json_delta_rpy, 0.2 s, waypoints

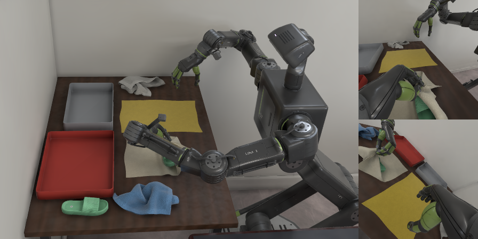R 360 -305 955, 1 0 -100, 98 22 1, 69, tips 15 5 124, 21 89 126, 4 89 125, -13 89 121, -27 92 108. L 469 -5 876, -62 -8 -78, -5 100 -6, 0, tips 17 -52 120, 25 -57 126, 4 -55 124, -13 -52 122, -27 -54 109. Base. Camera 640 1390 1935, -12 -82 -56, -99 11 6

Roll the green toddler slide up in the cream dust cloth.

{"right": {"position": {"x": -0.1, "y": 0.3, "z": 0.1}, "thumb": {"thumb_x": 0.1, "thumb_y": 0.6, "thumb_z": -0.1}, "index": {"index_x": -0.1, "index_y": -0.6, "index_z": 0.0}, "middle": {"middle_x": 0.7, "middle_y": 0.0, "middle_z": 0.0}, "ring": {"ring_x": 0.1, "ring_y": -0.6, "ring_z": 0.0}, "little": {"little_x": 0.1, "little_y": 0.2, "little_z": -0.1}}, "left": {"position": {"x": 13.9, "y": 0.4, "z": -12.6}, "rotation": {"roll": 0.1, "pitch": 3.0, "yaw": 0.0}, "thumb": {"thumb_x": 2.8, "thumb_y": -18.9, "thumb_z": -10.7}, "index": {"index_x": -5.0, "index_y": 18.3, "index_z": -8.4}, "middle": {"middle_x": 0.4, "middle_y": 6.1, "middle_z": -3.2}, "ring": {"ring_x": 0.0, "ring_y": -0.8, "ring_z": 0.0}, "little": {"little_x": 0.1, "little_y": 0.0, "little_z": 0.0}}, "base": {"forward": -0.1, "left": 0.0, "turn_left": 0.0}}
